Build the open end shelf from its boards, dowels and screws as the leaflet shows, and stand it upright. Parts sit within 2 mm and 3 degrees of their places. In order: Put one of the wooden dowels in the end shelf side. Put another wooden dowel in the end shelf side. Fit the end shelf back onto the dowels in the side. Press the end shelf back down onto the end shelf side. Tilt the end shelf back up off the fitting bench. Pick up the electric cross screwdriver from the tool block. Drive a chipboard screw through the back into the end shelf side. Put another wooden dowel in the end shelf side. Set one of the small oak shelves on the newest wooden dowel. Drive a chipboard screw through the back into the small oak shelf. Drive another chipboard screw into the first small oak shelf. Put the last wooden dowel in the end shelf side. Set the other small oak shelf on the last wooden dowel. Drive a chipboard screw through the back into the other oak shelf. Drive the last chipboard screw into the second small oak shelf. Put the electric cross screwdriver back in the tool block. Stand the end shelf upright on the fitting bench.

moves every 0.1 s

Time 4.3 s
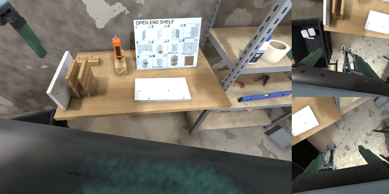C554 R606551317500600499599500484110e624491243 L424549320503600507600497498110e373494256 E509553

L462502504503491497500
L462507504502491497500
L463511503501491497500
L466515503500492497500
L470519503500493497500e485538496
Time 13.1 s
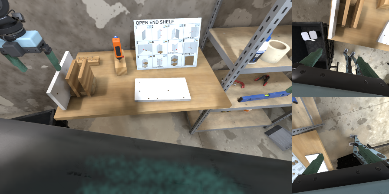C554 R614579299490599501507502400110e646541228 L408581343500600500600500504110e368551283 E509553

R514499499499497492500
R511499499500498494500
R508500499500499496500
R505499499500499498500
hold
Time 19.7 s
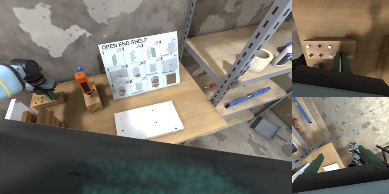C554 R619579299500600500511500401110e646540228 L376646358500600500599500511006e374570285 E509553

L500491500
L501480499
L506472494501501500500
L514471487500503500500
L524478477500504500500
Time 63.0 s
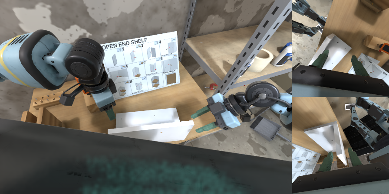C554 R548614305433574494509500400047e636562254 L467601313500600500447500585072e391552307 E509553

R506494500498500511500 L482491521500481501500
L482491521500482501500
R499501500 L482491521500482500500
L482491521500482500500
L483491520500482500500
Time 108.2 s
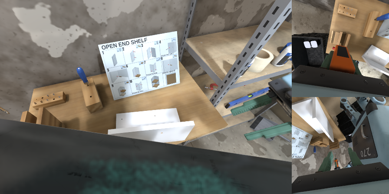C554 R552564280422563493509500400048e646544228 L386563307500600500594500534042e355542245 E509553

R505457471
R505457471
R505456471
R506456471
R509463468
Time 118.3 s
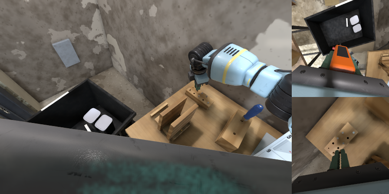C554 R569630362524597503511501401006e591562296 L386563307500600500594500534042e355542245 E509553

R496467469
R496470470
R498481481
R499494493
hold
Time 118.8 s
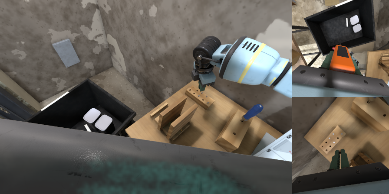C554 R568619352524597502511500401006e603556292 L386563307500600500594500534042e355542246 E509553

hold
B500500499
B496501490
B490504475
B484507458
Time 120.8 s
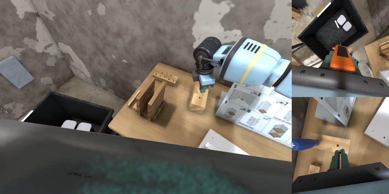C554 R568619349524597499496500400006e603557291 L386563307500600500594500534042e355542245 E509553

R503501484500518500500
R503501484500519500500
R502500485500519500500
R502500485500518500500
R502500484500518500500
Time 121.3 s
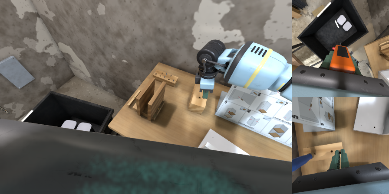C554 R569620340522597491462500407006e607559288 L386563307500600500594500534042e355542245 E509553

R502501484500519500500
R502501484500519500500
R502500485500518500500
R502500485500518500500
R502500485499519500500
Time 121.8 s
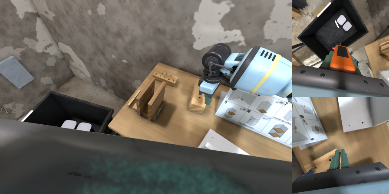C554 R570620332518597484432500426006e612561285 L386563307500600500594500534042e355542245 E509553

R502501485499519500500
R502501485500518500500
R502500485500518500500
R501500485500518500500
R502501485500518500500
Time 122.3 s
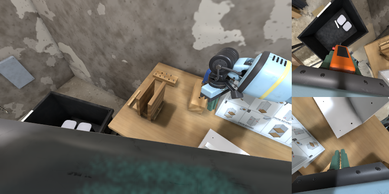C554 R571620324511597478411500454006e617563280 L386563307500600500594500534042e355542246 E509553

R501501485500518500500
R501500485500519500500
R502500485500519500500
R502500485500518500500
R501500485500518500500
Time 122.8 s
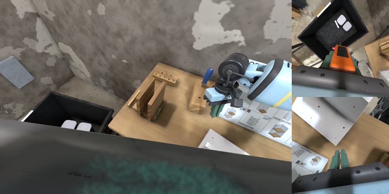C554 R571620316503597476401500487006e622564274 L386563307500600500594500534042e355542246 E509553

R501501486500519500500
R502501486500519500500
R502500486500518500500
R501500485500518500500
R501501486500518500500
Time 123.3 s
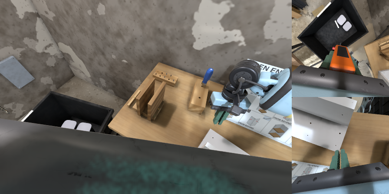C554 R572620308495597476402500522006e628565267 L386563307500600500594500534042e355542245 E509553

R502501486500518500500
R502500486500519500500
R501500486500519500500
R501501486500518500500e510496485
R501503487500516500500
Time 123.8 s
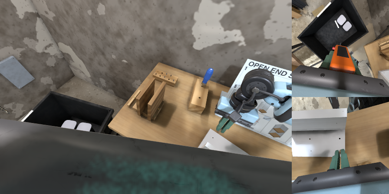C554 R573621300487597480416500554006e634565258 L386563307500600500594500534042e355542246 E509553

R501506488500515500500
R499512489500512500500
R498517489500509500500
R496523491500505500500
R495528492500502500500
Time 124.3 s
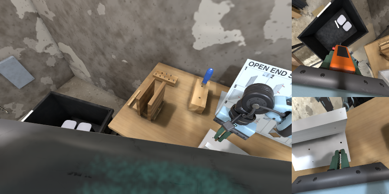C554 R571630295484597482426501567006e636567252 L386563307500600500594500534042e355542246 E509553

R494531493
R494529493
R496518496
hold
hold
hold
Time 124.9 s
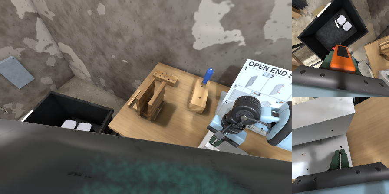C554 R569640293484597482426501568006e634572252 L386563307500600500594500534042e355542246 E509553

R497506498
R495513496
R496514496
R498509499
R499505500
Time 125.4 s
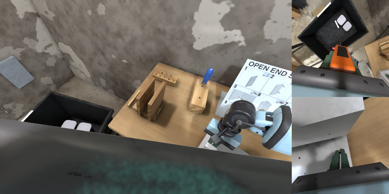C554 R568644292484597482426501568006e633574252 L386563307500600500594500534042e355542246 E509553

hold
hold
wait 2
R501501500
R501503500
R500504500
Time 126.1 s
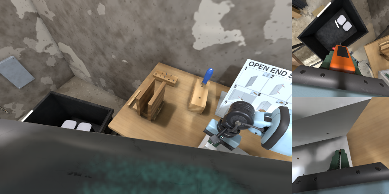C554 R568646292484597482426501568006e633575252 L386563307500600500594500534042e355542246 E509553

R500504500
R500504500
hold
hold
hold
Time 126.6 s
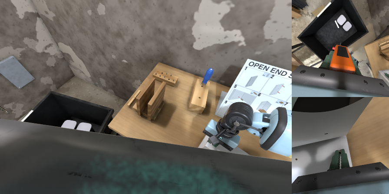C554 R568647292484597482426500568006e633576252 L386563307500600500594500534042e355542246 E509553

R501504500
R501508500
R501511500
R501512500
R501511500
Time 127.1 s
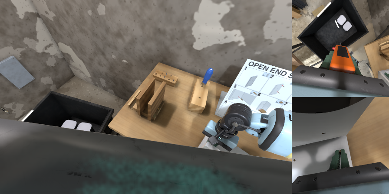C554 R568649292484597482426500568006e632576252 L386563307500600500594500534042e355542246 E509553

hold
hold
R501506500
R501503500
R501499500
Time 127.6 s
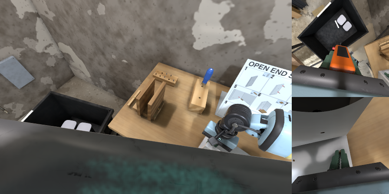C554 R568649291484597481426500568006e632577252 L386563307500600500594500534042e355542246 E509553

R501497500
R500496500
hold
hold
hold
R500499500
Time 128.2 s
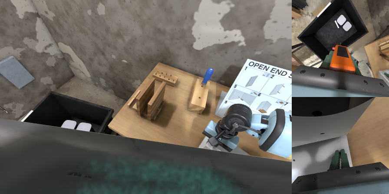C554 R568649291484597482426500568006e632576252 L386563307500600500594500534042e355542245 E509553

R500500500500500500518
hold
hold
hold
R501498500
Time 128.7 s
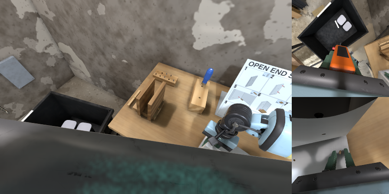C554 R568649292484597482426500568024e632576252 L386563307500600500594500534042e355542246 E509553

R501485501e504491502
R502470502e506484502
R505458506
R507452510500500500518
R503454515
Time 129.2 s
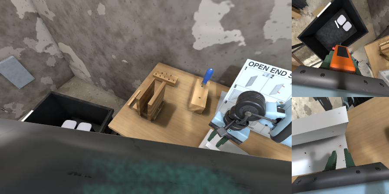C554 R570632294484597483426500568024e635569253 L386563307500600500594500534042e355542246 E509553

R495460520501499499500
R482469526502497498500
R472476531503496498500
R466481534504496497500
R464482535504496497500
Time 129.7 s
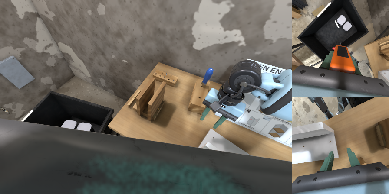C554 R560616309488598486423500564042e626566269 L386563307500600500594500534042e355542246 E509553

R463483536504496497500
R463483536504495497500e462490539
R463483536505495497500e461487536
R463483536505496497500
R463483535505496497500
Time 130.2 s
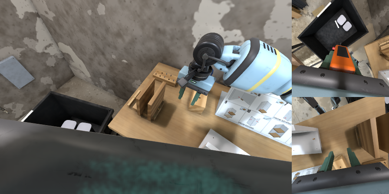C554 R540606328495600493418500557042e605561289 L386563307500600500594500534042e355542245 E509553

R463482535505495497500
R463483536505495497500
R466484533504496497500
R479490520
R493497507502499500500
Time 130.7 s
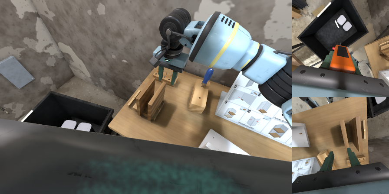C554 R522598345501600499414501551042e583553300 L386563307500600500594500534042e355542245 E509553

hold
hold
R501500500500500500500
hold
R496510501
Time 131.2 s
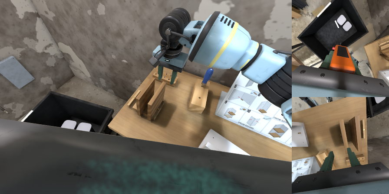C554 R522598345500600500414500551042e583553300 L386563307500600500594500534042e355542245 E509553

R490528503
R486541503500501501500
R487543503
R492541502
R497541501
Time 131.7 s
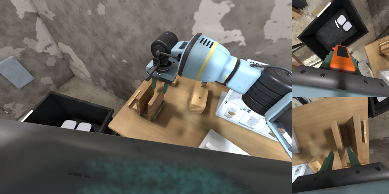C554 R517617347500600500414500551042e577562299 L386563307500600500594500534042e355542245 E509553

R499540500
R500539500
R500533500
R500524499
R500513500
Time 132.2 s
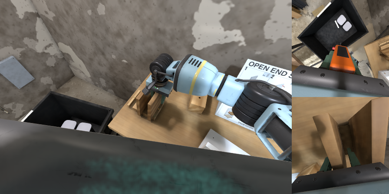C554 R516636347499600500414500551042e574571297 L386563307500600500594500534042e355542245 E509553

hold
hold
R501500500500500500460
R501500500500500500460
R500500500500500500466
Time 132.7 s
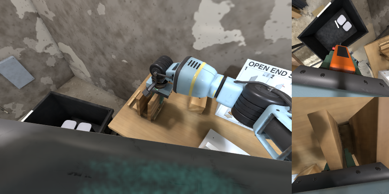C554 R516637347499600500414499551019e574572297 L386563307500600500594500534042e355542245 E509553

hold
hold
hold
R500492499
R500483499
R500471501
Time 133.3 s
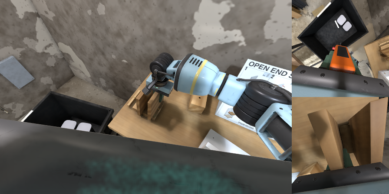C554 R516632347500600500414500551018e575570297 L386563307500600500594500534042e355542245 E509553

R501465500500499500500
R504470497500494500500
R508483492500489500500
R512493490500485500500
R514497489499482500500
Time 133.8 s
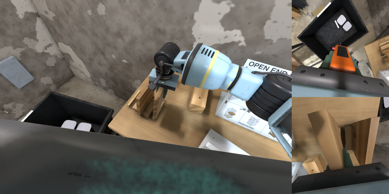C554 R520622344500600501406499535018e581565298 L386563307500600500594500534042e355542245 E509553

R514498488499481500500
R514499488500481500500
R514499488500482500500
R514499488499482500500
R513499488499481500500
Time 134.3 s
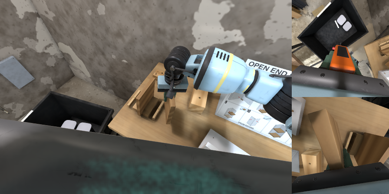C554 R527622338500600500400500504018e591564295 L386563307500600500594500534042e355542245 E509553

R513499488500481500500
R514499488500482500500
R514499488499482500500
R514499488499481500500
R514499488500481500500
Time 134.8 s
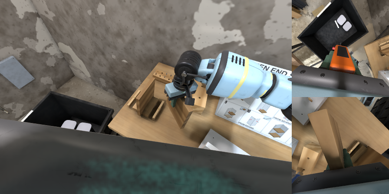C554 R535622331500600500406500465018e600563291 L386563307500600500594500534042e355542245 E509553

R514499488500482500500
R514499488499482500500
R514499488499481500500
R514500488500481500500
R514500488500482500500
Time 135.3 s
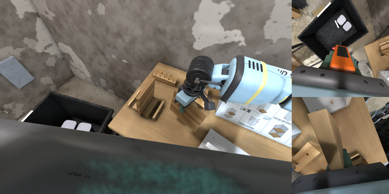C554 R543622324499600500424500435018e609562286 L386563307500600500594500534042e355542245 E509553

R514499488500482500500
R513498488499482500500
R513499488499481500500
R514499488500481500500
R515499488500482500500
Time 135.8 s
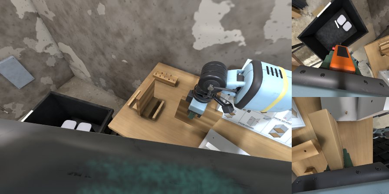C554 R550622317499600500451500413018e617560281 L386563307500600500594500534042e355542245 E509553

R514499488500482499500
R514499488500481499500
R514499488499481500500
R514499488499482500500
R514499488500482500500
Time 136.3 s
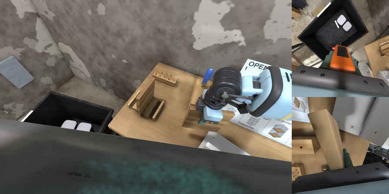C554 R557622311500600500484500401018e624559274 L386563307500600500594500534042e355542245 E509553

R514499488500482500500
R514499488500481500500
R514499488500481500500
R514499488500482499500e511492487
R514499488499482499500
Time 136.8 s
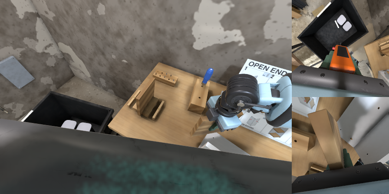C554 R565622305500600500520500402018e630556267 L386563307500600500594500534042e355542246 E509553

R513499488499481500500
R514499488500481500500
R514499488500482500500
R514499488500482500500
R514499488500481500500
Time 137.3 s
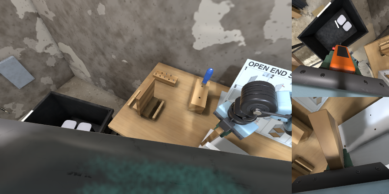C554 R572622298500600500552500415018e636554258 L386563307500600500594500534042e355542246 E509553

R514499488500481500500
R514499488500482499500
R513499489500483499500
R508499493500489500500
hold
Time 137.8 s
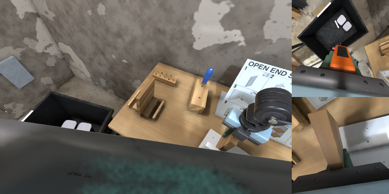C554 R578622293500600500574501432018e640552250 L386563307500600500594500534042e355542246 E509553

hold
hold
hold
R491504502
R483510504
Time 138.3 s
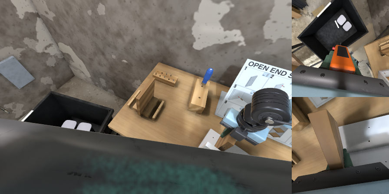C554 R575623294500600500574500432018e639553251 L386563307500600500594500534042e355542246 E509553

R482512504
R486510502
R492508500e496502508
R497506498
R499503499
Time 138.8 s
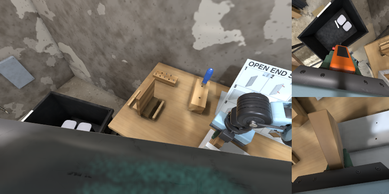C554 R570628294500600500573500432018e636556257 L386563307500600500594500534042e355542246 E509553

hold
hold
hold
R500500499
R499501499
R499503499
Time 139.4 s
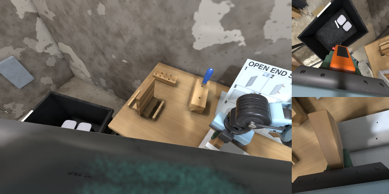C554 R570629294500600500573500432018e636556257 L386563307500600500594500534042e355542246 E509553

R499504500
R500505500
R500505500
hold
hold
R500501500
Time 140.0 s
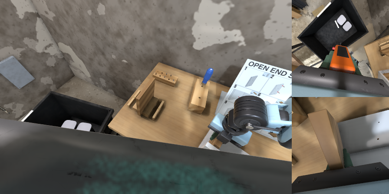C554 R570631294500600500573500432018e635558258 L386563307500600500594500534042e355542246 E509553

R500503500
R500506500
R500508500
R500509500
R500511500
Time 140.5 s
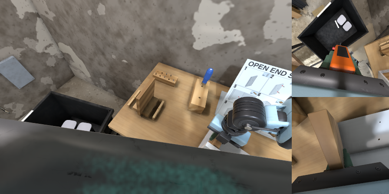C554 R570633294500600500573500432018e635558258 L386563307500600500594500534042e355542246 E509553

R500512500
R499512500
R499513500
R500514500
R500514500
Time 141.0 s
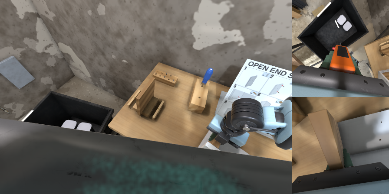C554 R570634295499600500574500432018e635559258 L386564307500600500594500534042e355542246 E509553

R500514500
R499514500
R499515499
hold
R499515499
hold
R499516500
hold
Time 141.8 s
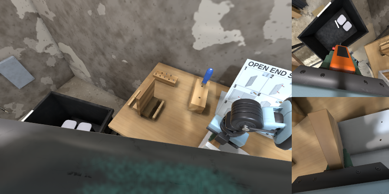C554 R570635295500600500573500432018e635560259 L386564307500600500594500534042e355542246 E509553

hold
R500501501
R499502500500500500526
R499503500500500500500
hold
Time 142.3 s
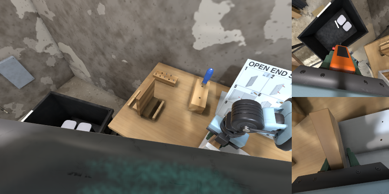C554 R570635294499600500573501432044e635560258 L386563307500600500594500534042e355542246 E509553

hold
R500500500
R500489500
R500476500
R501469500
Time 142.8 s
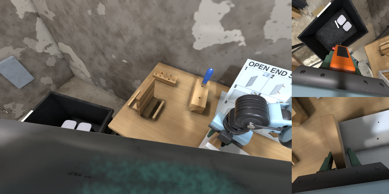C554 R570628294500600500573501432044e636558257 L386563307500600500594500534042e355542245 E509553

R501467499
R500463500
R500460500
R500458500
R500460500e501480500
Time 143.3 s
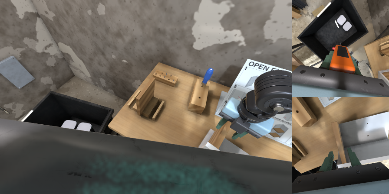C554 R570607294500600501573501432044e637549257 L386563307500600500594500534042e355542246 E509553

R500476500e500486501
R500492500
hold
hold
B500500499
